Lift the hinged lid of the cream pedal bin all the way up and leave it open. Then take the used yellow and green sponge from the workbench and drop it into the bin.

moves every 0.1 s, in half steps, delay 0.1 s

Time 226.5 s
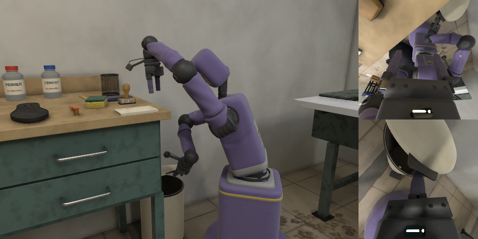C514 R494643554457572555525451584000e511580575 L477537513508600498527499596068e509514477

R465420544
R462424548504500503500
R459430553504502503500
R456434557506502503500
R454440560
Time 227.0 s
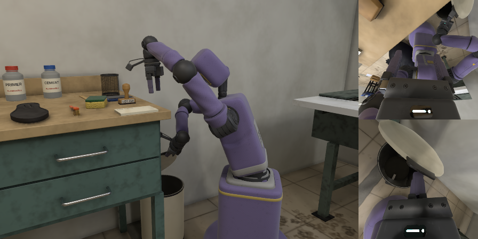C514 R482623567456569558526448582000e513562587 L477537513508600498527499596068e509514477

R451446562504502503500
R449454565504502503500
R446460567506502503500
R449466565
R451474564504500503500
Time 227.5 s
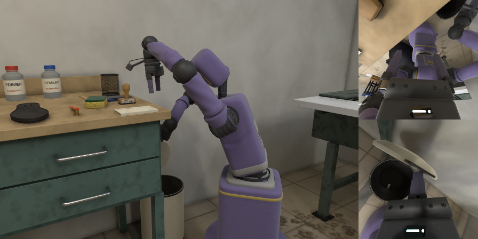C514 R467611585456566560528446580000e519553596 L477537513507600498527500596068e509514477

R456482557504500503500
R462490548
R470494541502500502500
R475498534502500502500
R481500525502500502500
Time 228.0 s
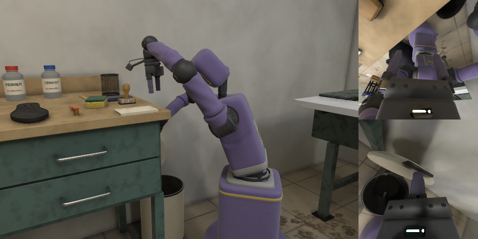C514 R457609599455565562529445579000e521553598 L477536513507600498527500596068e509514477

R487500516
R494498509502500500500
hold
hold
R505494495 L498498498502494502479
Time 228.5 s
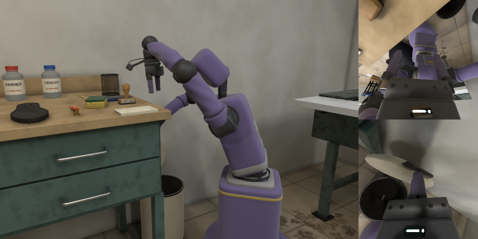C514 R455609601455564562529445578000e520554598 L477536513507600498527500596068e509514477

R508488491 L493494495505486505500
R511484488 L489490494507480505500
R513482484500502500540 L485490493511474508500
R516478481500502500540 L482488490513470509500
R519472477500500500540 L480486488513468509500
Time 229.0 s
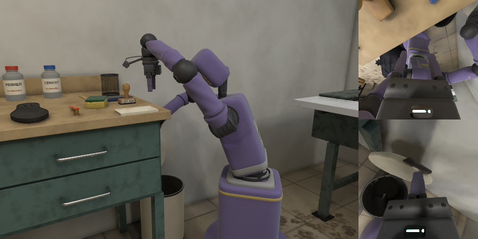C514 R457604597455564563530445578009e521551598 L473534511501600507506493600047e509514474

R521470476500500500540 L480486488512468511500
R521468476500500500540 L480486486512468511500
R521470476500500498530 L481486484515468509500
R518472479 L481484482515468509500
R516478483 L481484482512466511500
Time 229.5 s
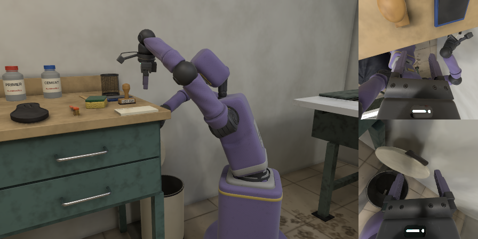C514 R463596591455564563529444578068e522546598 L467530507488598518477479595047e509515469

R515482487 L483484480512466511500
R512486490 L484484479513468509500
R509488494 L484484479513468509500
R505494497500502500500 L484486479513468509500
L484486477513468509500
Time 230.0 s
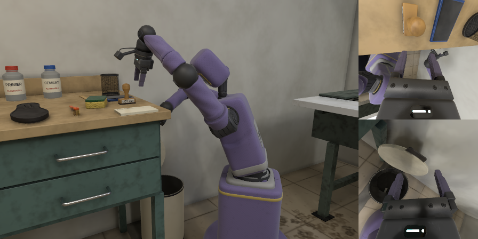C514 R465593588456564563530444578068e523544597 L461526502473593524451466580047e509516464

L485486475513466509500
L485488473513466509500
L483490472513468509500
L481490472515468509500
L481492470515468507500
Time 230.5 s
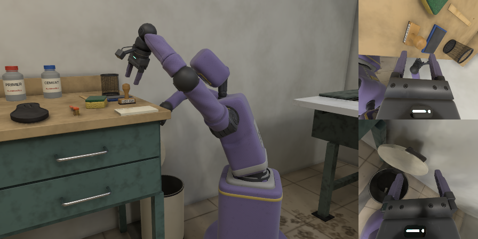C514 R465593588456564563530444577068e522544597 L456523494458588525432452555047e510519458

L479496471513468507500
L477500473511466508500e485518491
L474502475511466508500e479524492
L472506476513466507500e479524494
L472510478513466507500e478524496
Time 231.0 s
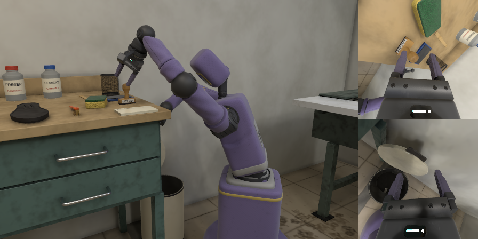C514 R465593588456564563530444577068e522544597 L448523486446582519422442524047e507524454

L469514482511466506500
L468516486511468506500
L469516490511470506500e483518503
L473516493509472506500e480516506
L480514496507478503500
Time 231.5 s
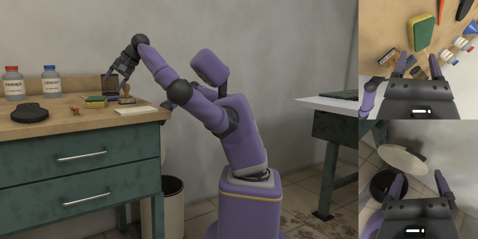C514 R465593588456564563530444577068e522544597 L439528482437577510422437494047e504528453

L488508500506484503500
L496502499
hold
hold
hold
hold
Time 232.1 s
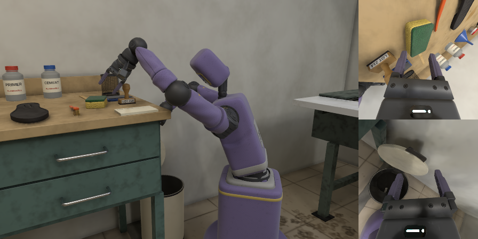C514 R465593588456564563530444577068e522544597 L437529482435576507424437487047e503529453

hold
R504498499 L506498503
hold
R504498501
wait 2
L495512503
L485526505
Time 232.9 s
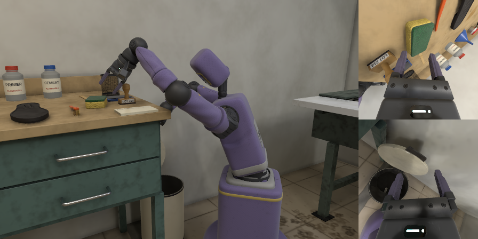C514 R465593588456564563530444577068e522544597 L437529482435576507424436487047e503529453

L481534504
L483534505
L485530503
L489522502500500500460
L500512502500500502460
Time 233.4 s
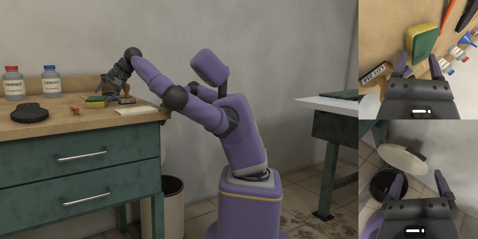C514 R465593588456564563530444577068e522544597 L431538483436576507424437487047e500533452

L508506502500500502460
L508502502500500500460
L504500503500500500470
hold
hold
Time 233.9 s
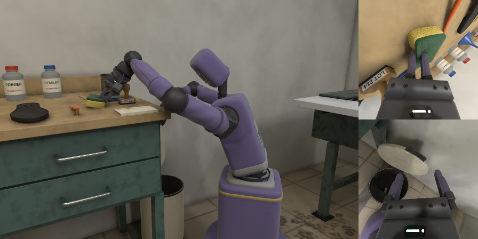C514 R465593588456564563530444577068e523544597 L431540483435576507424436487006e501534451

hold
L504496501
L506480501
L508462500
L512454500
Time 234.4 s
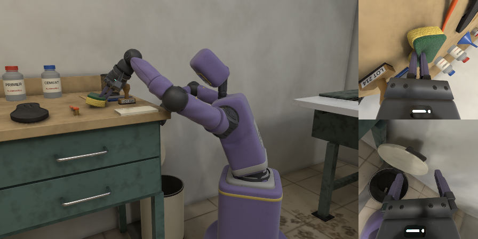C514 R465593588456564563530444577068e522544597 L432536483435576507424436487006e501532453

L515456499
L510472500500500500500
hold
hold
hold
hold
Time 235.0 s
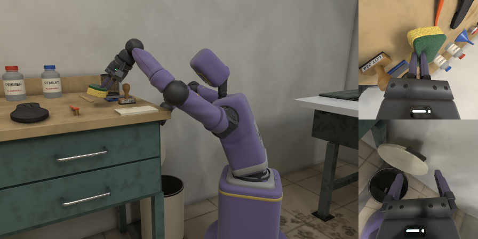C514 R465593588456564563530444577068e522544597 L433530483435576507424436487006e501529456

R512498512 L511482504
R524498525 L520464510498500500500
R537496540 L533446521
R547494552 L545436531496500501500
R556496560 L557436544496498501500
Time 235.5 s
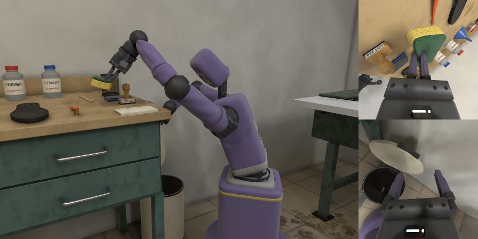C514 R472593596456564563530444578068e531544605 L440519487435576506424436488006e504523462

R561496565 L563444555496498499500
R562496567500500500500 L565462566
R565496566 L567484574498500498500
R565496564500500500500e592542538 L564504578
R563496563 L560518579498500498500
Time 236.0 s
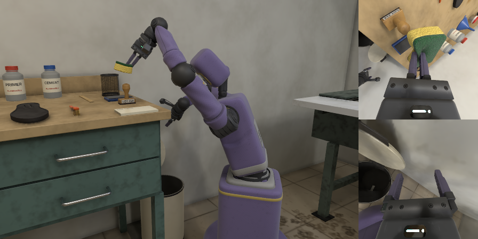C514 R489592615455564562530445578068e555550618 L457511506436577503424436489006e508515471

R558496558 L556534578499500496500e501494527
R552496549 L552546577
R540496534 L545554574501500496500
R526496523 L541560571
R512498511 L538568568501500496500
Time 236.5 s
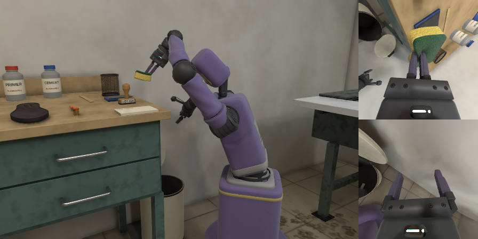C514 R501591627455564562530445578068e574560620 L470523527437578502422438490006e508514478

R506498501 L534572566501500494500
R502498498 L531576563
L529580561503500494500
R500498498500500502500 L526582556503500494500
L522584553503502494500
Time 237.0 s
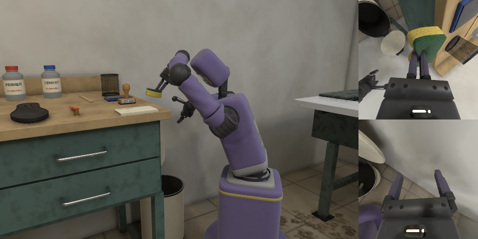C514 R502591627455564562530445578068e575561620 L478545545440580502420441489006e504518489

R502498498500500500500 L519588551503502494500
L515590548503500494500
L514590543503500494500e487532546
L510592541503502494500
L509592538505502493500
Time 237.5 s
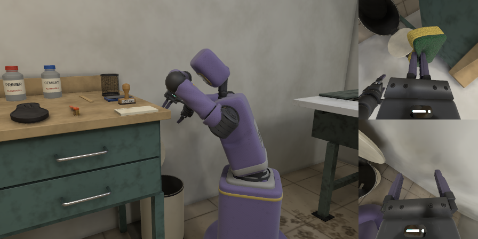C514 R502591627455564562530445578068e575561620 L482570559444583504417445488006e500527502

L508594534505502493500
L504596531503502494500
L501598529503502494500
L499598524505500493500
L498600520507500493500
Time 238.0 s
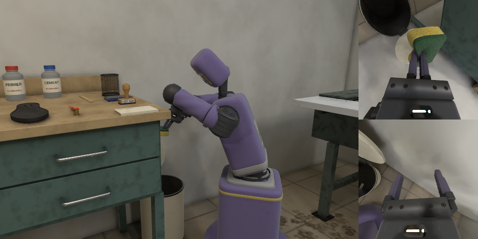C514 R502591627455564562530445578068e575561620 L483598568450586507414451487006e496541512

L497600518507502493500
L497600514505502493500
L496600511506502491500
L494600509506502491500
L493602505507502493500
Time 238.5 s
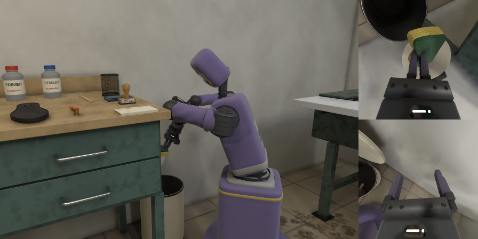C514 R502591627455564562530445578068e575561620 L482626573457589512410458486006e495560516

L494600501507504493500e503592496
L496600499508504491500e510598492
L494602497508502491500e521588496
L495594495507502493500e527582495
L497584493505502493540e531572498
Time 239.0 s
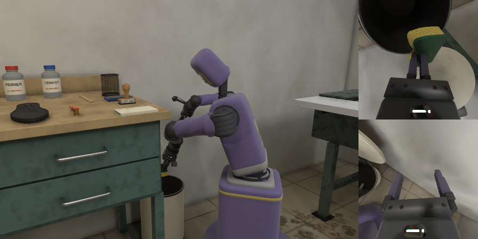C514 R502592627455564562530445578068e575561620 L480654574464591519407467485006e499583515

L498564491505500495540e530552502
L500542492505500497540
L502520492502502498540
L501504494500500500529
hold
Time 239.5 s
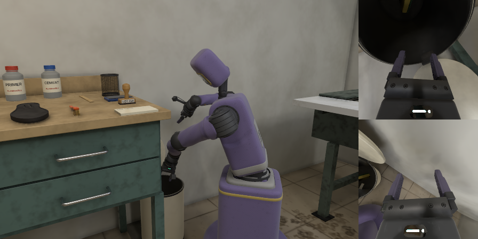C514 R502591627455564562530445578068e575561620 L480665573467592522406470485067e504590516

hold
hold
hold
hold
hold
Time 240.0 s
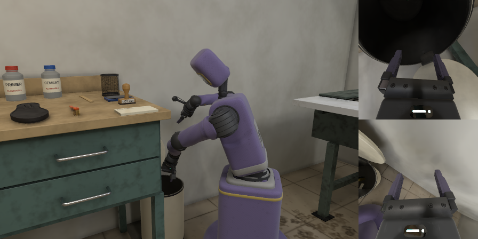C514 R502592627455564562530445578068e575561620 L480665573467592522406470485068e504590516

R501496496
hold
R501496496
hold
hold
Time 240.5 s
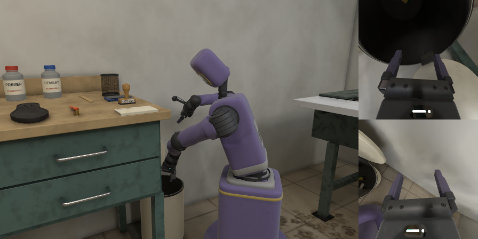C514 R502591627455564562530445578068e575561620 L480665573467592521406470485068e504590516

hold
L514486501
L529472506
L547460511
L560448514500502500500
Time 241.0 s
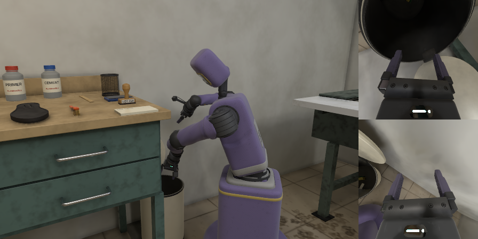C514 R502591627455564562530445578068e575561620 L486660575467592522406470485068e502587516

L570442516500502498500
L574440516
L575444515
L569452511
L551462508
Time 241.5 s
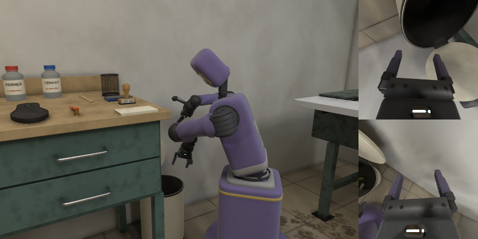C514 R502591627455564562530445578068e575561620 L505645579468592522406470486068e501580520

L533474507
L518486503
hold
hold
hold
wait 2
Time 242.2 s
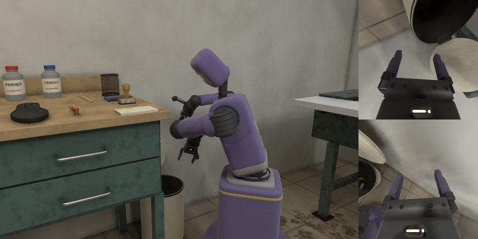C514 R502591627455564562530445578068e575561620 L509641580468592522405471486068e503579522

L499500494
hold
hold
hold
hold
hold
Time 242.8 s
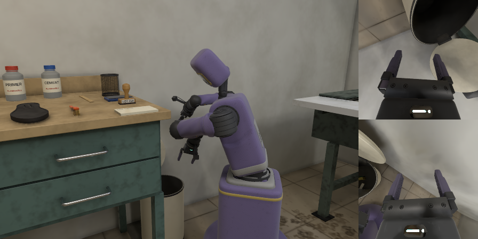C514 R502591627455564562530445578068e575561620 L509642580468592522405471486068e502579521

hold
hold
hold
hold
hold
